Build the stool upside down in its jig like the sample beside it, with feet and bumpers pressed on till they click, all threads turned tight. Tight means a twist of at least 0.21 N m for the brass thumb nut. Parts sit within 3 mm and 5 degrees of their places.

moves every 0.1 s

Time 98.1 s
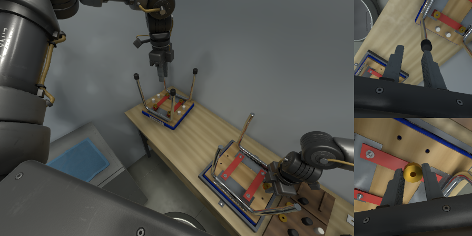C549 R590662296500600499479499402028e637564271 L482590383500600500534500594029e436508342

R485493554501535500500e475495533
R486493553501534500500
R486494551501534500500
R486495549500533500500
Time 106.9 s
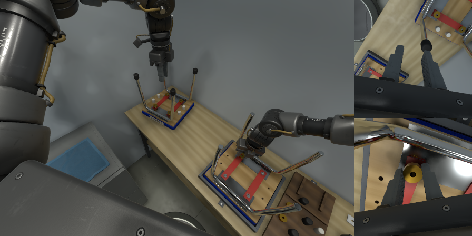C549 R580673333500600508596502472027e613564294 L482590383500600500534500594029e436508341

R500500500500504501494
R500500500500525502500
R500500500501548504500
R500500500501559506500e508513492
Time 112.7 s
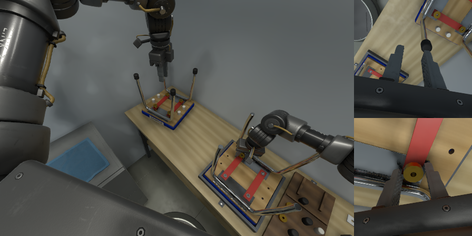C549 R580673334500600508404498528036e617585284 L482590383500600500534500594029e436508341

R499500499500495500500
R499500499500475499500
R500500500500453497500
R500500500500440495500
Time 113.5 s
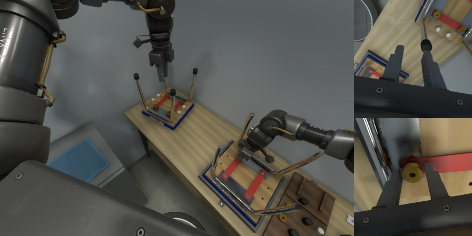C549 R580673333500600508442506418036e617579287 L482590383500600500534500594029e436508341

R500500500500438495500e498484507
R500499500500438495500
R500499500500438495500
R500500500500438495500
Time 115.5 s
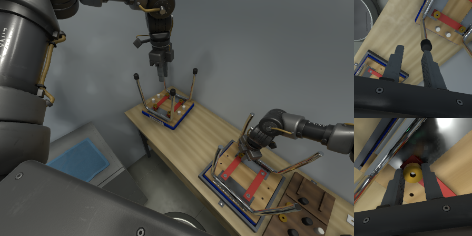C549 R580673333500600507506507400027e616574289 L482590383500600500534500594029e436508341

R499500500501563505500e503512494
R499501500501561505500
R500501500501562505500
R500501500501562505500
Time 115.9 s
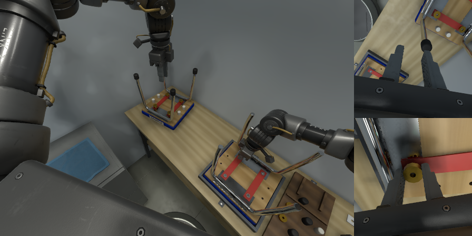C549 R580673333500600508425505434027e617580287 L482590383500600500534500594029e436508342

R500501500500561505500
R500501500500562505500e500512495
R500501500500559505510
R500500500500538504509
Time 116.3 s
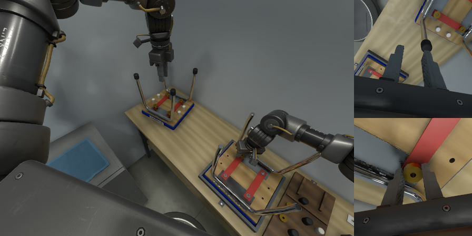C549 R580673333501600508401500515027e617585285 L482590383500600500534500594029e436508341

hold
hold
hold
hold
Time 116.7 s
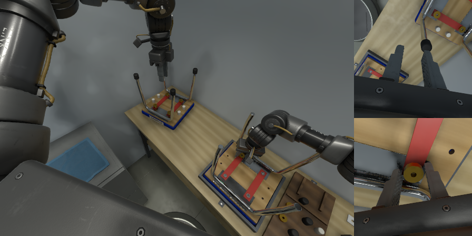C549 R580673333500600508404498528036e617586284 L482590383500600500534500594029e436508341

hold
hold
R500500500500476498500
R500500500500451496500
R499500500500438495500e501486505
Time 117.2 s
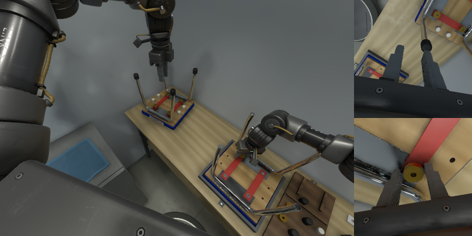C549 R580673333500600508400500494036e617584285 L482590383500600500534500594029e436508341

R499500500500438495500
R500499500500438495500
R500499500500438495500e499486506
R500500500500438495500
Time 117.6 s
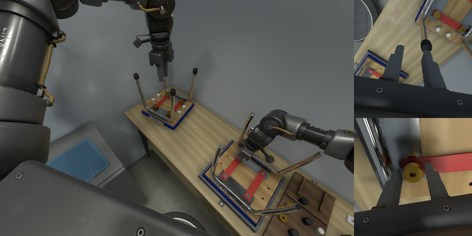C549 R580673333500600508443507418036e617579287 L482590383500600500534500594029e436508341

R500500500500439495500e499483506
R500500500500439496500
R500499500500437495500
R500500500500438495500
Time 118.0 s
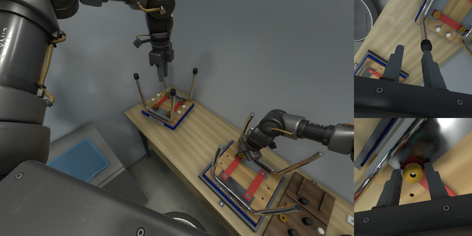C549 R580673333500600508528508404036e616572290 L482590383500600500534500594029e436508341

R500500500500438495500e495484507
R500500500500438495500
R500499500501442496487
R500499499501463497500
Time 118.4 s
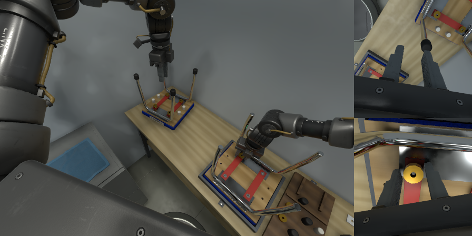C549 R580674334500600508587504452036e614567293 L482590383500600500534500594029e436508342

hold
R500500500500498500500
R500500500500504501500
R500500500500525502494e502504498
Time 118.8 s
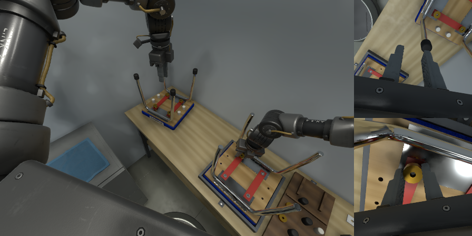C549 R580674333500600509596503471027e614566293 L482590383500600500534500594029e436508342

R500500500500548504500
R500500500500560506500
R500500500501562507500
R500500500501562507500e507515491
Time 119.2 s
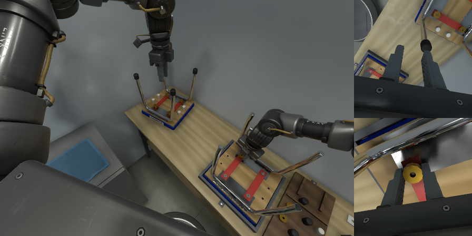C549 R580673333501600507547506412027e615571291 L482590383500600500534500594029e436508341

R500500500501561506500
R500500500501562505500
R500500500501562505500
R500500500501562505500e503513493
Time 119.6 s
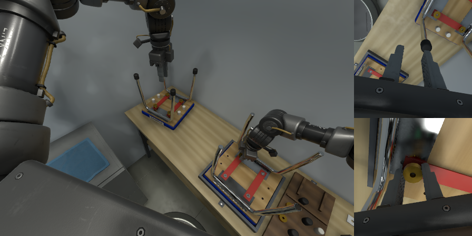C549 R580673333500600507461507408027e617578288 L482590383500600500534500594029e436508341

R500500500501562505500
R500500500501562505500
R500500500500562505500
R500500500500562506500e500512495
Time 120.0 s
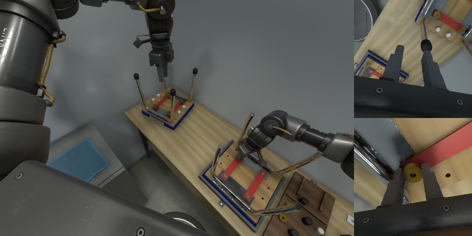C549 R580673333500600508404502473027e617584285 L482590383500600500534500594029e436508341

R500500500500558505510
R500500500500537504509
hold
R500501500500502501500
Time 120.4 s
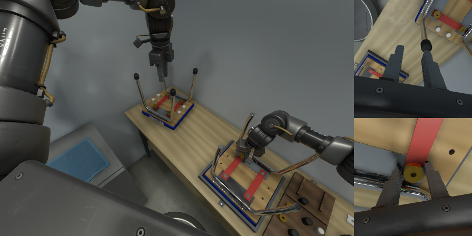C549 R580673333500600508404498528036e617586284 L482590383500600500534500594029e436508341

R499500500500496500500
R499500500500475498500
R499499500501452496500
R500500500501441495500e501486506
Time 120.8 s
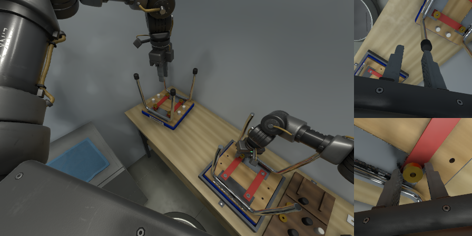C549 R580673334500600508400500494036e617585285 L482590383500600500534500594029e436508341

R500500499500438495500
R500499500500438495500
R500499500500438495500
R500500500500438495500e498484507
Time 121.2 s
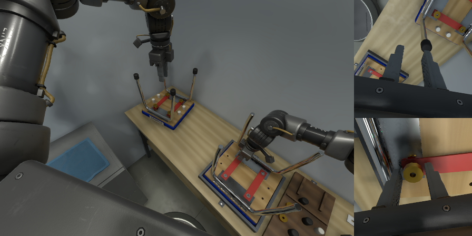C549 R580673333500600508443507418036e617579287 L482590383500600500534500594029e436508341

R500500500500439495500
R500500500500439495500
R500500499500439495500
R500499500500437495500e496483508
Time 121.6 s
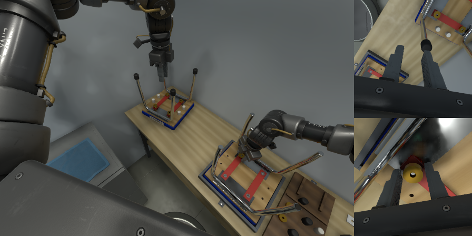C549 R580674333500600508528508404036e616573290 L482590383500600500534500594029e436508342

R500499500500438495500
R500499500500438495500
R500500500500442495487
R500500500501463497500
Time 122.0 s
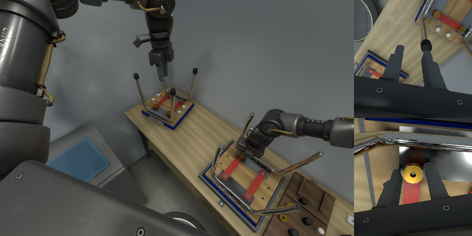C549 R580673334500600508592503461036e614566293 L482590383500600500534500594029e436508341

R500500499500486499500
hold
hold
hold
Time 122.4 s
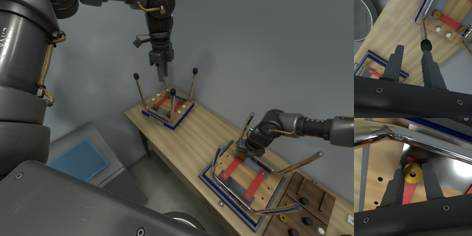C549 R580673333500600508596502473028e614566293 L482590383500600500534500594029e436508341

R500500500500505501493e500498500
R500500500500525502504
R500500500500547504500
R500500500501560505500
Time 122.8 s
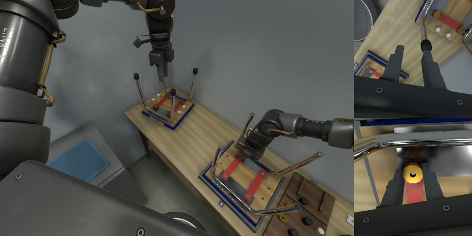C549 R580674333500600507574505433028e614568292 L482590383500600500534500594029e436508341

R500500500501562506500e508515491
R500500500501562506500
R500500500501562505500
R500500500501562505500
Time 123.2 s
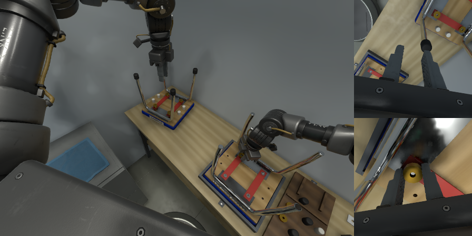C549 R580673333500600508494508400027e616574289 L482590383500600500534500594029e436508341

R500500500501562505500e503513493
R500500500500562505504
R500500500500562505500
R500500500501562505500
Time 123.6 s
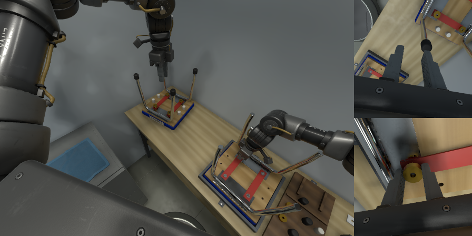C549 R580674333500600508418504443027e617580287 L482590383500600500534500594029e436508341

R500500500501562505500e501513494
R500500500500562506500
R500500500500559506510
R500500500500537504509
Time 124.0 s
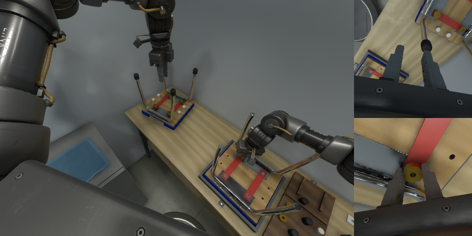C549 R580673333501600508403499523031e617586284 L482590383500600500534500594029e436508341

hold
R500500500500502501500
hold
hold
hold
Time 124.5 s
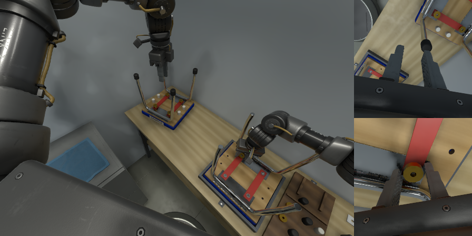C549 R580673334500600508404497528036e617587284 L482590383500600500534500594029e436508341

R499500499500475498500
R500500499500450496500e501488505
R500500500500439495500
R500500500500438495500
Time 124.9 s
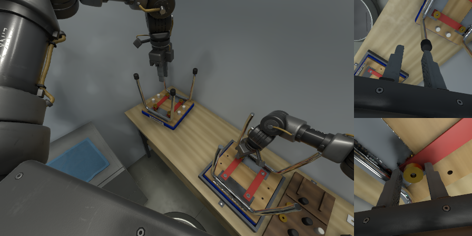C549 R580674333500600508408503462036e617583285 L482590383500600500534500594029e436508342

R499500500500438495500e500485506
R500499500500438495500
R500499500500438495500
R500500500500438495500
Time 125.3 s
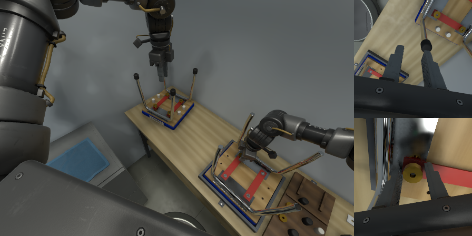C549 R580674333500600508472508404036e617577288 L482590383500600500534500594029e436508341

R500500500500438495500e497485507
R500500500500438495500
R500499500500439495500
R500499500500438495500e496483507
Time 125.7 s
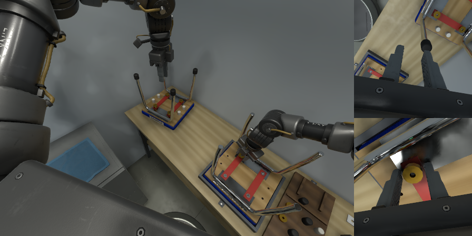C549 R580674333500600508558506419036e616572291 L482590383500600500534500594029e436508341

R500499500500438496500
R500499500500442496487
R500500500500463497500
R500500500500485499500
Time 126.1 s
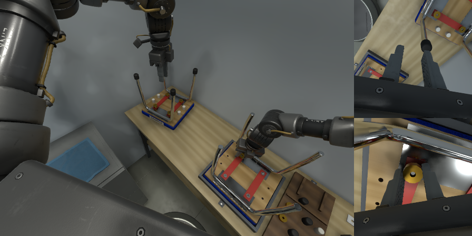C549 R580674333500600508596502472028e614566293 L482590383500600500534500594029e436508341

R500500500
R500500500501504500500
R500500500501525502494e502504498
R500500500500548504500
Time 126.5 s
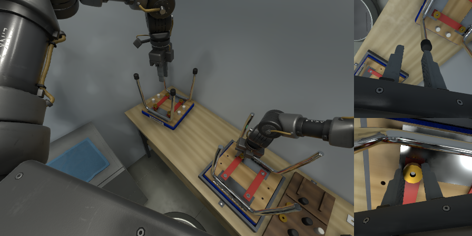C549 R580674333501600508587503451027e614567293 L482590383500600500534500594029e436508341

R500500500500560506500
R500500500501562507500
R500500500501562507500
R500500500501562506500e505513493
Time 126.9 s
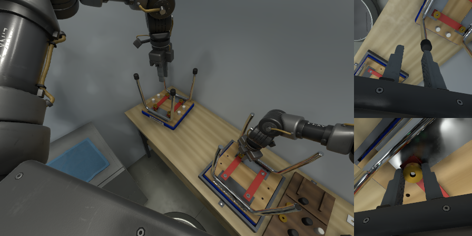C549 R580674333500600507516507402027e616573290 L482590383500600500534500594029e436508341

R500500500501563505500
R500500500501562505500
R500500500501562505500
R500501500501562505500
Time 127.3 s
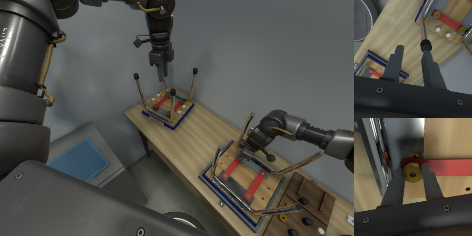C549 R580674333500600508433506426027e617579287 L482590383500600500534500594029e436508341

R500501500500562505500e501513494
R500501500500561505500
R500501500500562505500
R500501500500558505510
